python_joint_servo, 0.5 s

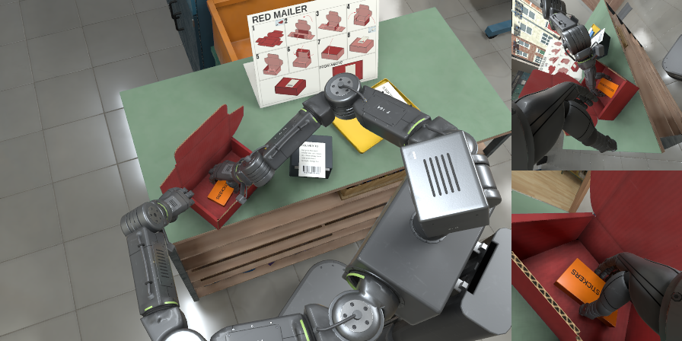R joints 73 19 -102 92 34 -65 84, 538 11 23, 0 0 -100, 99 14 0, 59, tips 13 4 105, 18 76 106, 3 76 105, -11 76 102, -23 73 92. L joints 84 52 -90 89 116 -59 -77, 549 188 159, 26 -2 -97, 16 99 2, 72, tips 13 3 104, 18 -81 105, 3 -82 105, -11 -82 102, -23 -82 89. Torso joints 806. Base. Camera 165 423 1246, 24 -37 -90, -81 -58 2
right.servo_j([1.275, 0.325, -1.786, 1.608, 0.591, -1.127, 1.468])
right.gripper.move(0.059)
right.move_thumb(0.013, 0.004, 0.105)
right.move_index(0.018, 0.076, 0.106)
right.move_middle(0.003, 0.076, 0.105)
right.move_ring(-0.011, 0.076, 0.102)
right.move_little(-0.023, 0.073, 0.092)
left.servo_j([1.466, 0.916, -1.571, 1.560, 2.018, -1.023, -1.338])
left.gripper.move(0.072)
left.move_thumb(0.013, 0.003, 0.104)
left.move_index(0.018, -0.081, 0.105)
left.move_middle(0.003, -0.082, 0.105)
left.move_ring(-0.011, -0.082, 0.102)
left.move_little(-0.023, -0.082, 0.089)
torso.move(0.806)
base.move(0.000, 0.000, 0.000)

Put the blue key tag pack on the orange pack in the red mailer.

right.servo_j([1.450, 0.583, -1.722, 1.918, 0.756, -1.220, 1.388])
right.gripper.move(0.067)
right.move_thumb(0.013, -0.001, 0.105)
right.move_index(0.018, 0.079, 0.106)
right.move_middle(0.003, 0.079, 0.105)
right.move_ring(-0.011, 0.079, 0.102)
right.move_little(-0.023, 0.080, 0.090)
left.servo_j([1.469, 0.915, -1.571, 1.562, 2.017, -1.024, -1.333])
left.move_index(0.017, -0.081, 0.105)
left.move_middle(0.003, -0.081, 0.105)
torso.move(0.805)
